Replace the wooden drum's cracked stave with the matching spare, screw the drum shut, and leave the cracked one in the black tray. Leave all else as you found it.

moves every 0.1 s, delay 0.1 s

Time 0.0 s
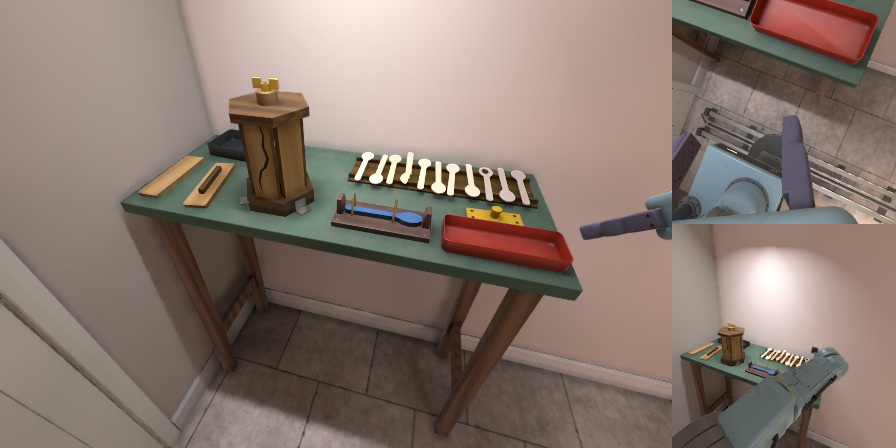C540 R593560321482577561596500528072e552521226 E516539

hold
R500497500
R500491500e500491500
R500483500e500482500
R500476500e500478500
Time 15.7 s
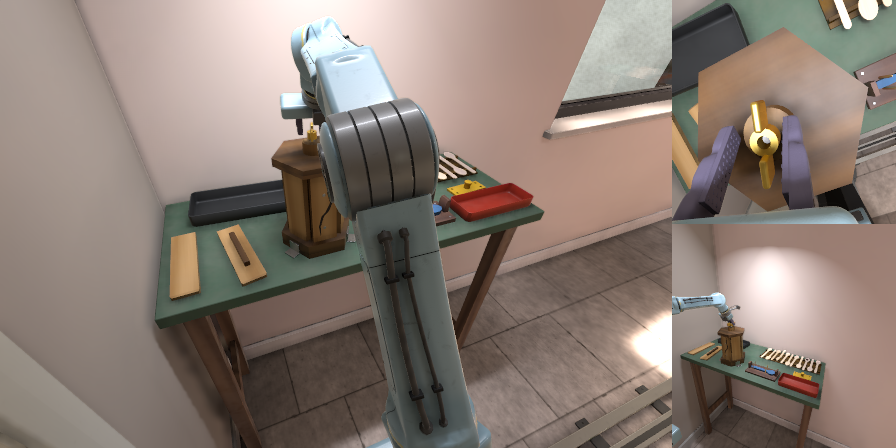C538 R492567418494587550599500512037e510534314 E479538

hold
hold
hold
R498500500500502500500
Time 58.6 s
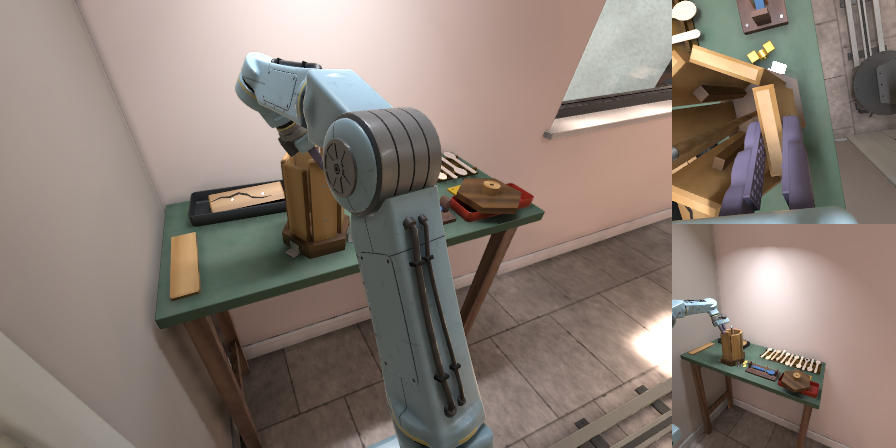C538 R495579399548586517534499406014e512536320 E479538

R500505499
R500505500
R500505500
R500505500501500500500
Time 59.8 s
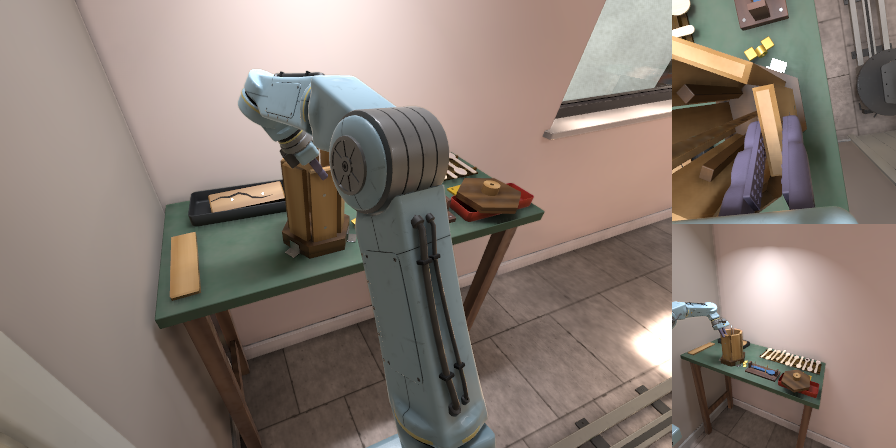C538 R495584399548586518534501406013e513536321 E479538

R500500501
hold
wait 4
R500501500
hold
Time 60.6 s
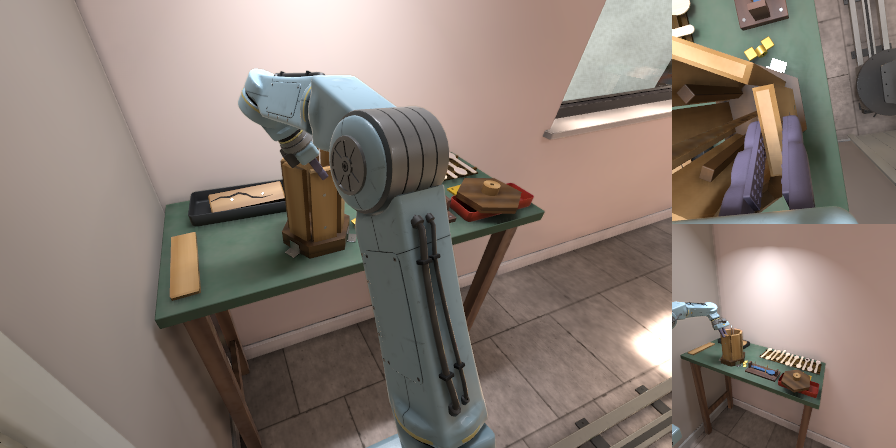C538 R495584399548586518534501406013e514536321 E479538

R500502501499501500516
hold
hold
R500499499
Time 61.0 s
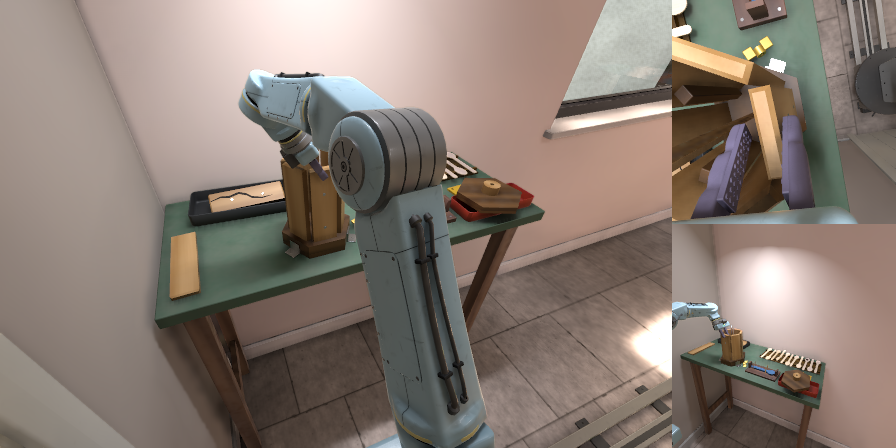C538 R495585399548586517533500406030e513537321 E479538

hold
R500498500
R500496500
R500492500
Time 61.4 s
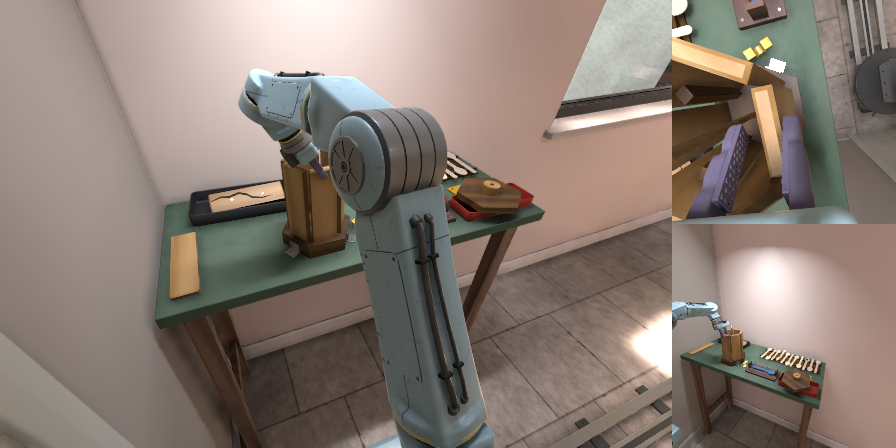C538 R495584399548586517533500406030e513536321 E479538

R500489500
R500486500
R500484500
R500485500
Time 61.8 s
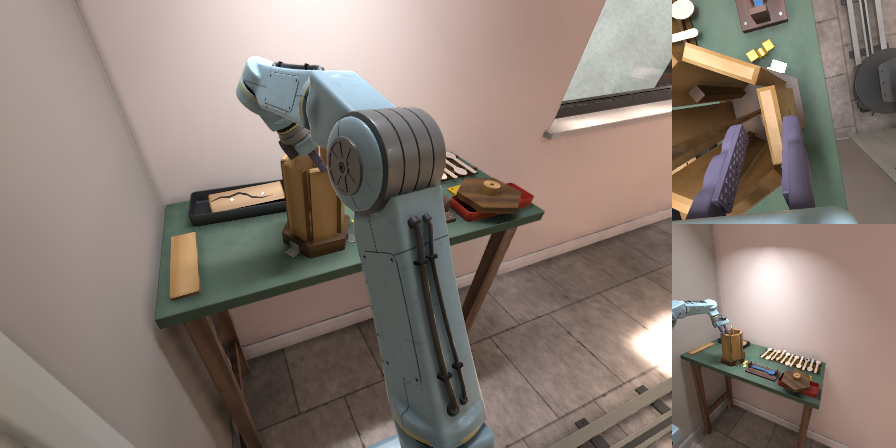C538 R495579399548586517533500406030e513536321 E479538

R500488500
R500493500
hold
hold
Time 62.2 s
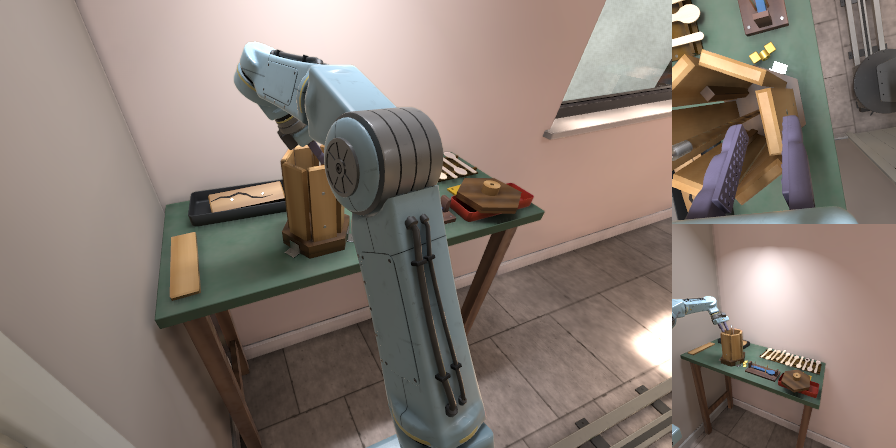C538 R495575399548586517533500406030e512536320 E479538

hold
R501511499499499499500
R501522498
R501523500
R500518501
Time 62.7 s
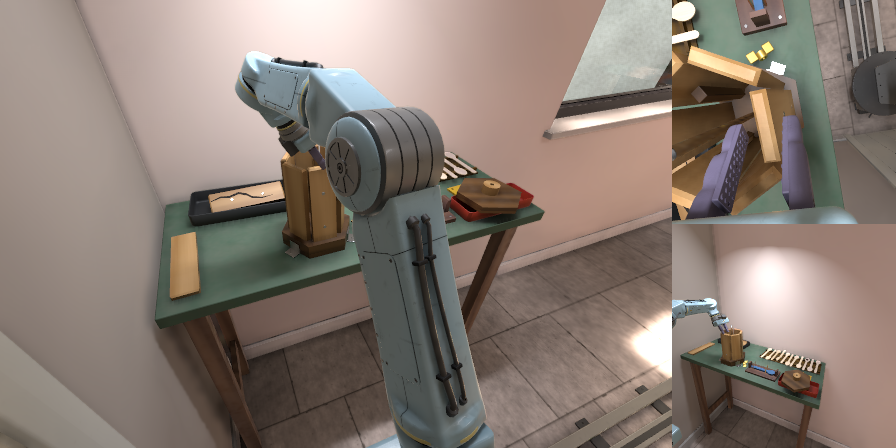C538 R495579399548586517534499406030e513536320 E479538

R499511501
hold
hold
R501499500500500500470
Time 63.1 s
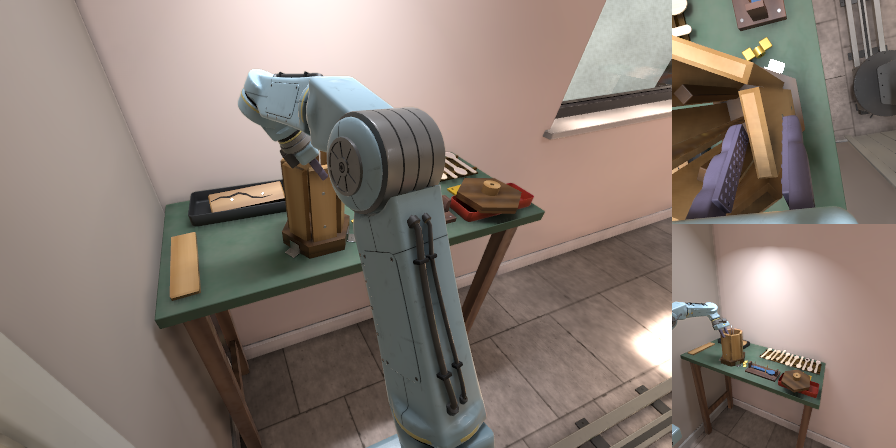C538 R495585399548586517534499406030e513537321 E479538

hold
R500500500
hold
hold
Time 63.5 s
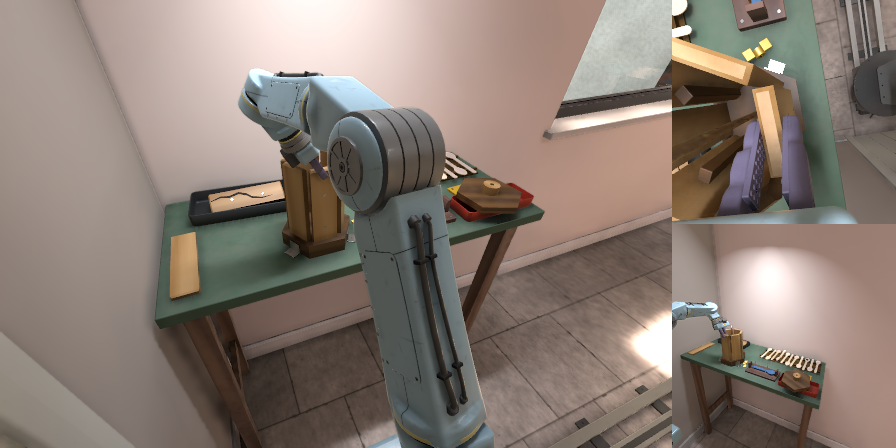C538 R495584399548586517534499406014e513537321 E479538

hold
hold
R500499500501500501500
R500497500502500501500
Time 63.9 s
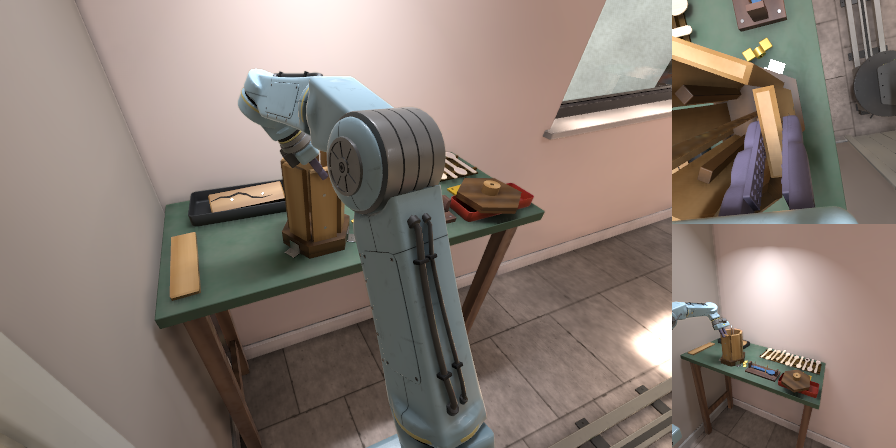C538 R495584399548586517534499406014e513537321 E479538

R500499500
R500501501
R500503501
hold
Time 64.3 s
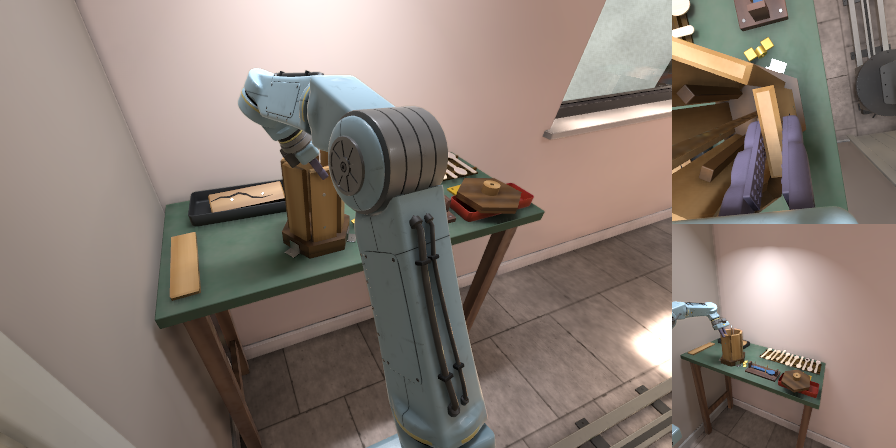C538 R495584399548586518534500406014e513536320 E479538

R500502500500500500500
R500502501499500500516
hold
R500502500499500500500
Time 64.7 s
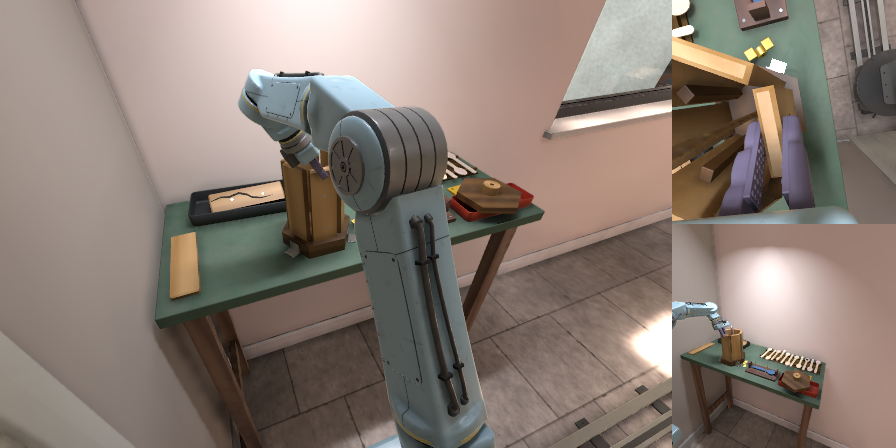C538 R495584399548586518534500406014e513536321 E479538

hold
R500499500
R500498500
R500496500
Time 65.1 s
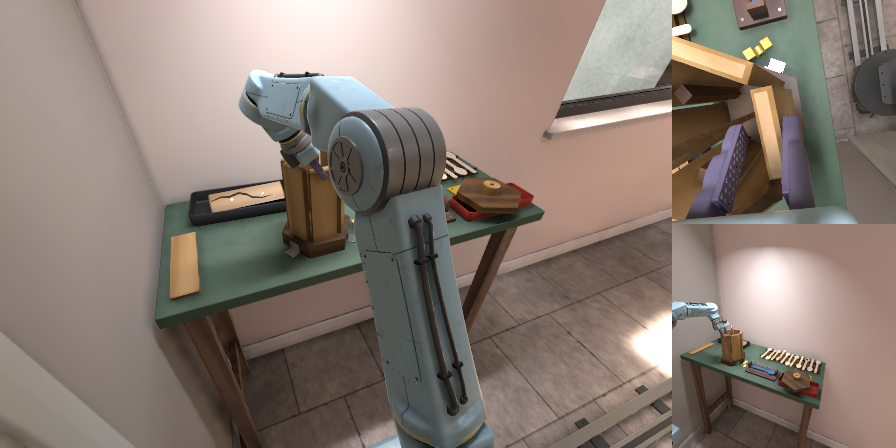C538 R495585399548586517534499406030e513536321 E479538

R500492500
R500489500
R500486499
R500484500
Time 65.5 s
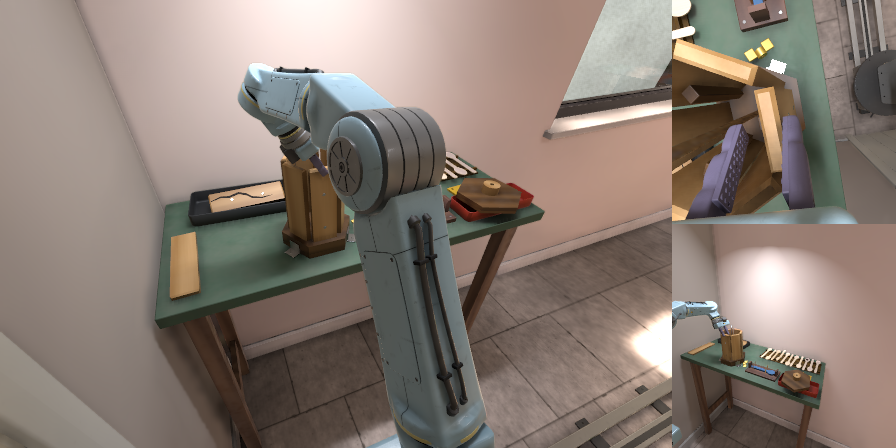C538 R495582399548586517534499406030e513536321 E479538

R500484500
R499488500
R500494500
hold
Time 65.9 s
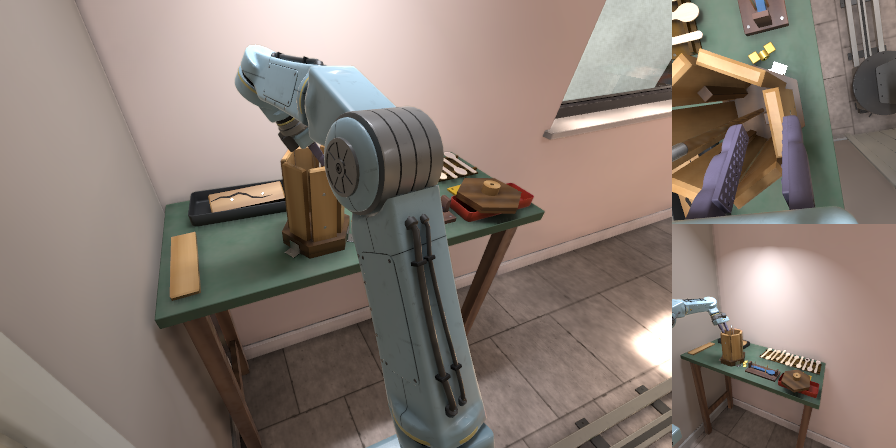C538 R495575399548586517534500406030e512536320 E479538

hold
R500500500
hold
hold
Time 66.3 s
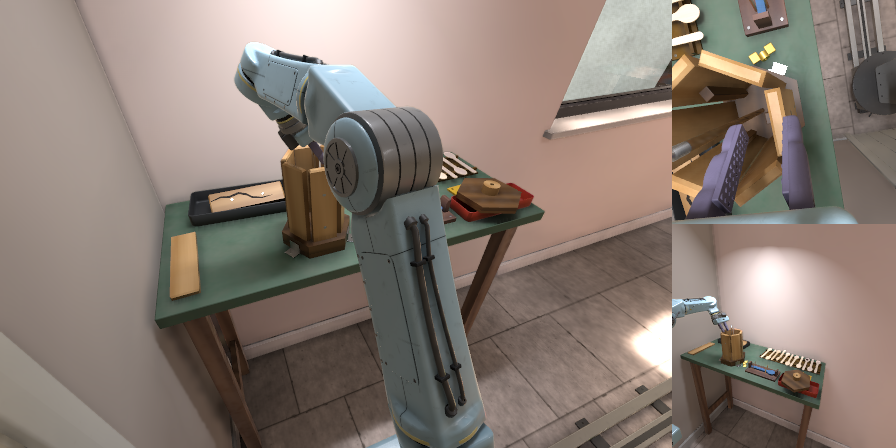C538 R495575399548586517534499406030e512536320 E479538

hold
R506498503500499499500
R515496507500498499505
R529494512500497500500
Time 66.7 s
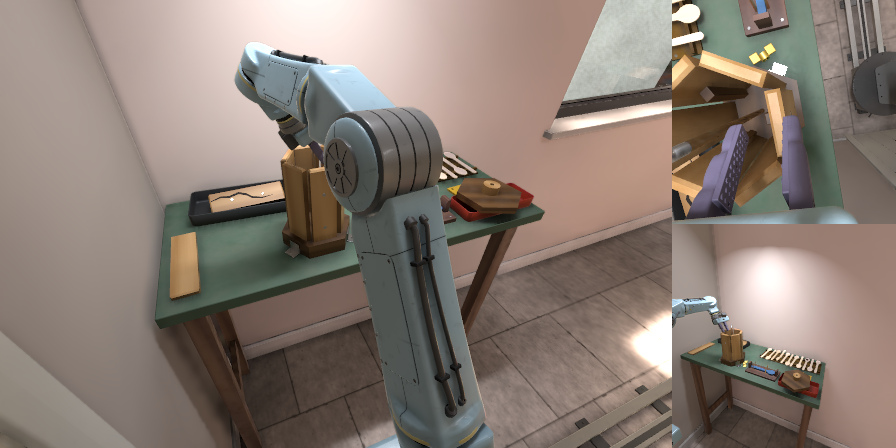C538 R496574399548586517535499406030e512536320 E479538

R541492516500496499510
R549493519501495499500
R553495522501494499505
R554498523501494499500
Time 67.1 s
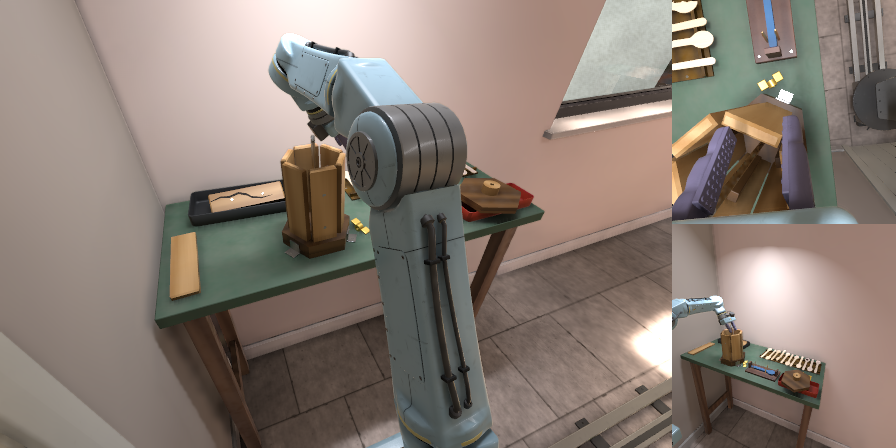C538 R513572406548585521540499409040e519535320 E479538

R554502523501494498504e525501507
R555506522501493498500
R555509522501493498505
R553511522501494499500
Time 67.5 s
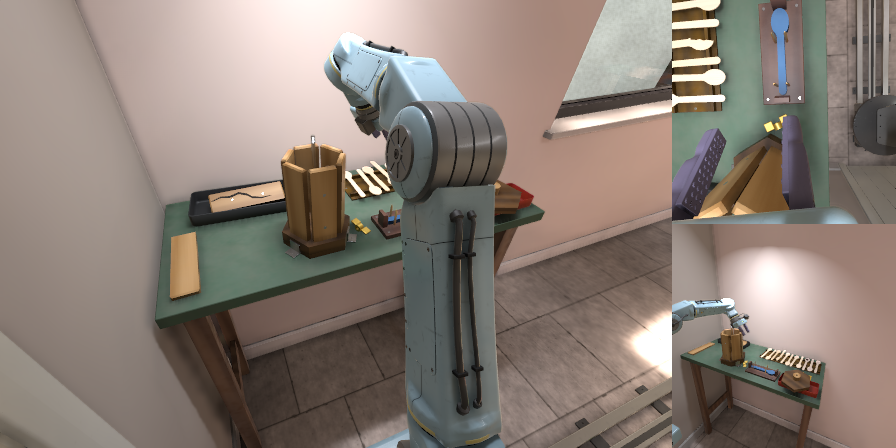C538 R537572415548584526549499413049e529535323 E479538

R552513522502494498505
R553516521502493498500
R553519520502493498507
R552520520503493498500
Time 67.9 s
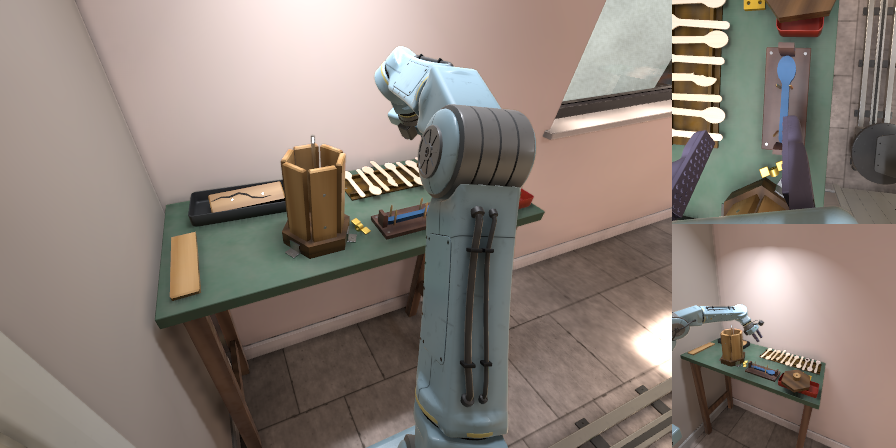C538 R560578425547582532557499418059e540538327 E479538

R552521519503493498500
R551522517503493498500
R551524517503493497500
R550524516503493497500
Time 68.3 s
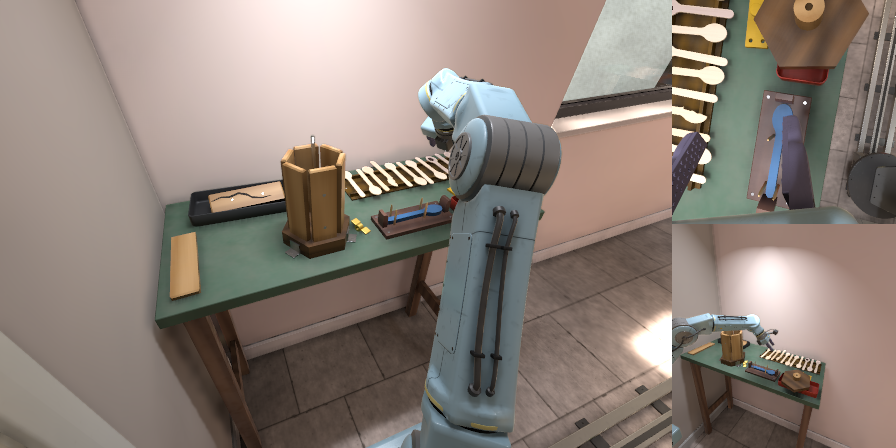C538 R583587433546579540565500424066e551543332 E479538

R551525516503493497500
R551526514504493497500
R551527513504493497500e536523507
R547524512504493497500
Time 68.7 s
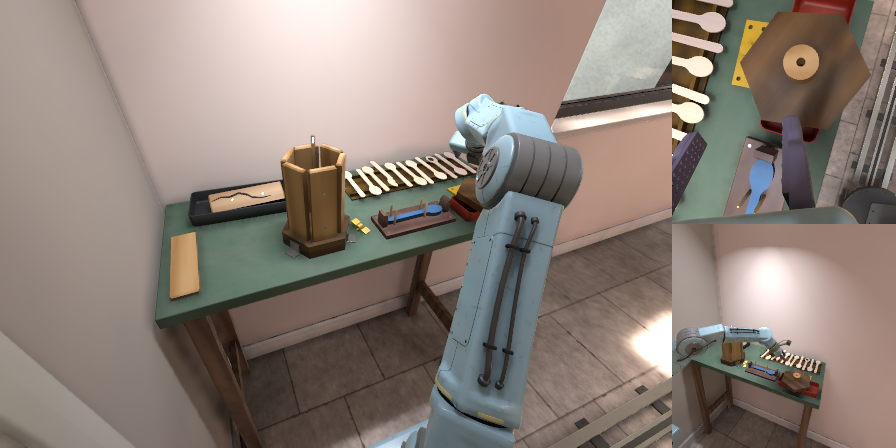C538 R606599440545575548573500432066e564551336 E479538

R542522510503494497500
R529516507502496498500
R519510504502497499500
R509504502
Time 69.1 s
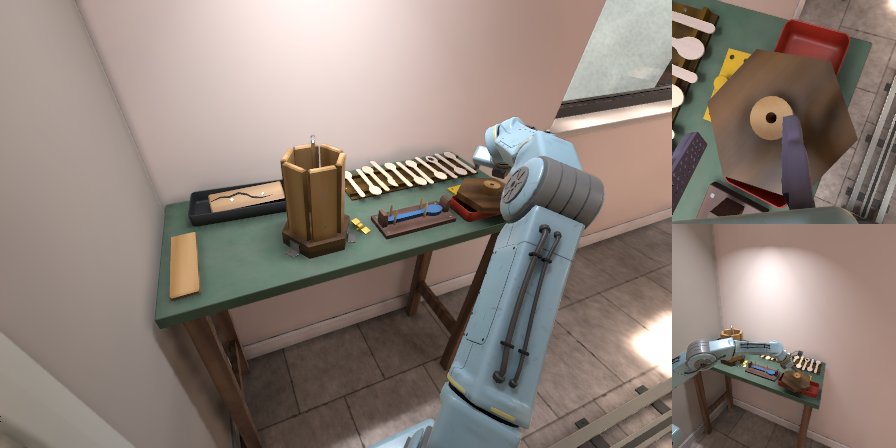C538 R623608444544571555579500438066e576561339 E479538

hold
hold
hold
R501507501
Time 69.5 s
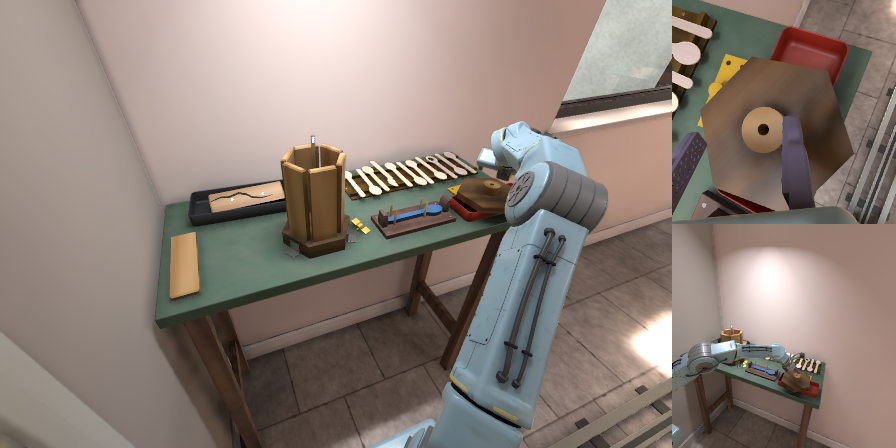C538 R626609444543571556580500439066e578562339 E479538

R501514503
R502521505500499500500
R502524505
R502521503
